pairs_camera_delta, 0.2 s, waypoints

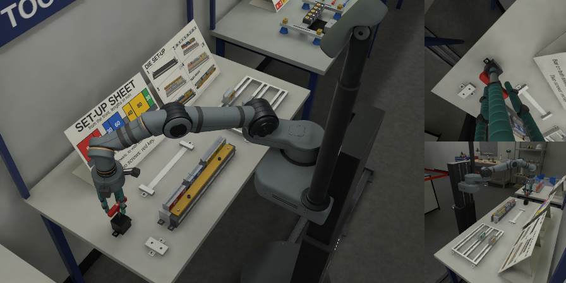R -336 226 1581, -1 69 73, -85 -39 36, 48. Base. Camera 2295, 0 -68 -73

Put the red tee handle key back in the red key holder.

position x=+0 y=-21 z=-23
